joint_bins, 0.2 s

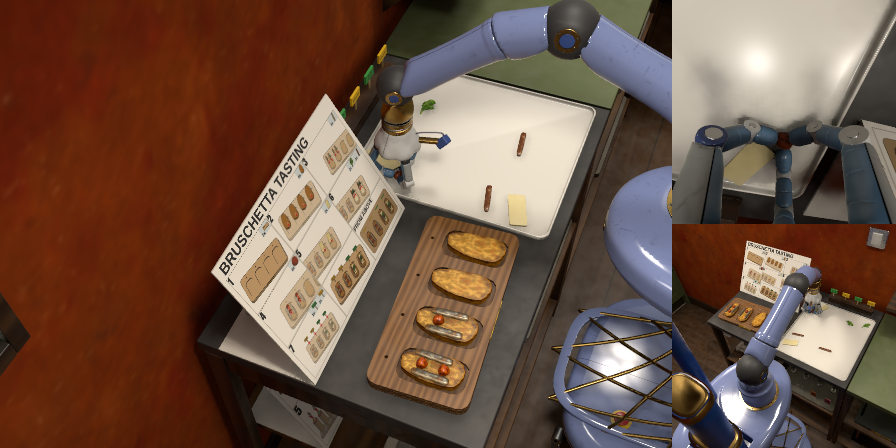R joints 2 58 16 68 -17 55 -59, 643 66 5, 0 0 -100, 26 97 0, 15, tips 0 -16 132, 13 7 132, -13 7 132. Torso joints 505. Base. Camera 186 1116 1309, 31 -54 -78, -90 -43 -7

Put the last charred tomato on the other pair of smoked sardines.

129 124 129 129 129 131 128 0 128 130 127 126 127 127 130 127 127 128 128 128 128
